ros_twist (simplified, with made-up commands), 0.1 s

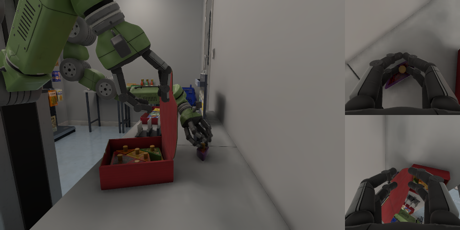R 540 -210 1029, 37 38 -85, -80 -33 -50, 24, tips 18 -20 146, 18 20 147, -18 20 147, -18 -20 146. L 644 116 820, 55 -51 -65, -68 -73 0, 0, tips 18 7 147, 18 -7 147, -18 -15 147, -18 16 147. Base. Camera 654 -579 1083, -19 96 -23, 98 20 1

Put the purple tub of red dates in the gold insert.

right_twist: {linear: {x: 0.000, y: 0.000, z: 0.000}, angular: {x: 0.00, y: 0.00, z: 0.00}}
right_gripper: {position: 0.024}
right_thumb: {thumb_x: 0.000, thumb_y: 0.000, thumb_z: 0.000}
right_index: {index_x: 0.000, index_y: 0.000, index_z: 0.000}
right_middle: {middle_x: 0.000, middle_y: 0.000, middle_z: 0.000}
right_ring: {ring_x: 0.000, ring_y: 0.000, ring_z: 0.000}
left_twist: {linear: {x: -0.002, y: -0.003, z: 0.010}, angular: {x: 0.00, y: 0.01, z: -0.09}}
left_gripper: {position: 0.000}
left_thumb: {thumb_x: 0.000, thumb_y: -0.030, thumb_z: -0.018}
left_index: {index_x: 0.000, index_y: 0.060, index_z: -0.027}
left_middle: {middle_x: 0.000, middle_y: 0.049, middle_z: -0.021}
left_ring: {ring_x: 0.000, ring_y: -0.049, ring_z: -0.031}
cmd_vel: {linear: {x: 0.000, y: 0.000}, angular: {z: 0.00}}
